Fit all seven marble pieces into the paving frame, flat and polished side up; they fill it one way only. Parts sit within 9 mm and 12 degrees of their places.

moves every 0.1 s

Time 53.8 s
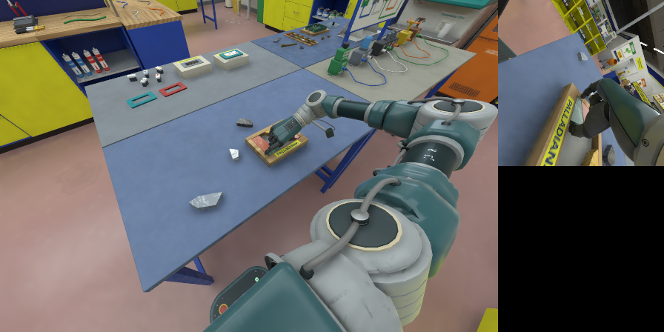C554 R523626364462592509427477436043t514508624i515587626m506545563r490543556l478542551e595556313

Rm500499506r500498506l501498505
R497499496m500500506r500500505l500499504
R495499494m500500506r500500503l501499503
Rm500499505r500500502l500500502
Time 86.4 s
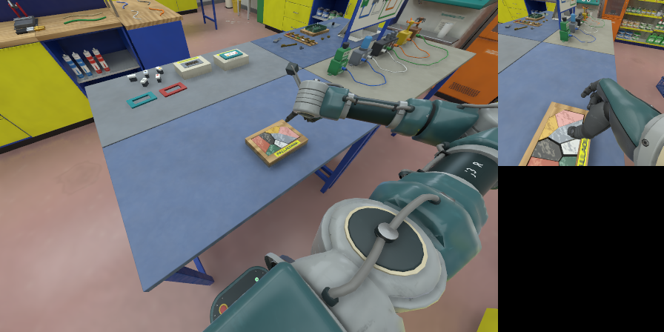C553 R544599381473586544585500553048t515504624i515590625m507543574r490540566l478539559e604551301

R503495499
hold
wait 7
R500499498
hold
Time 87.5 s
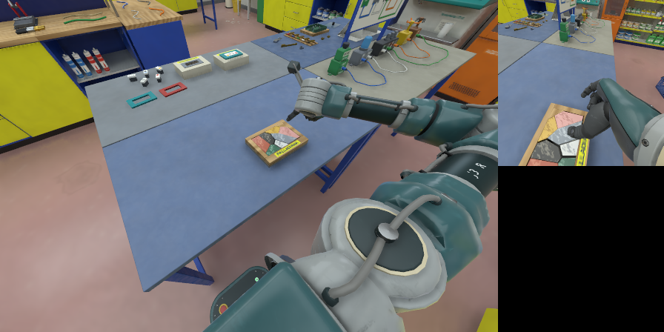C554 R544598381473586544585500553048t515504624i515590625m507543574r490540566l478539559e605551300

hold
hold
hold
hold
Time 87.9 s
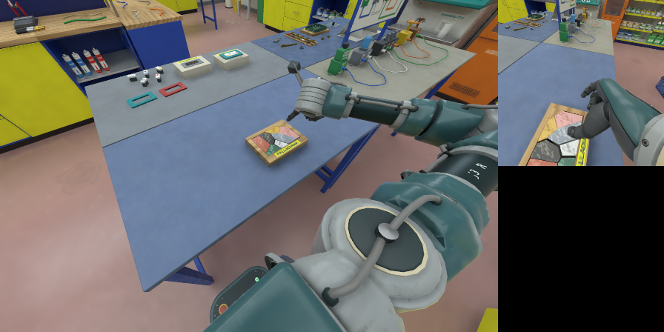C554 R545598381473586544585500553048t515504624i515590625m507543574r490540566l478539559e605551300

done
